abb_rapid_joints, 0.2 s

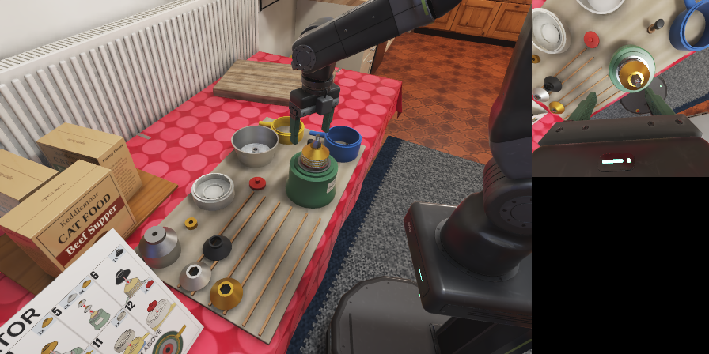R joints 18 27 96 0 57 32, 443 -196 250, 0 0 -100, -77 -64 0, 88. Torso joints 478. Base. Camera 458 432 687, 11 -71 -69, -99 -15 0
MoveAbsJ [18.4,26.8,96.0,0.1,57.0,32.2], vmax, fine, tool0;
g_MoveTo 87.7;
Set_torso [477.9];
Set_base [0.0,0.0,0.0];

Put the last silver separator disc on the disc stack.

MoveAbsJ [12.0,27.4,93.4,0.1,59.0,27.8], vmax, fine, tool0;
Set_base [-0.1,0.2,0.0];
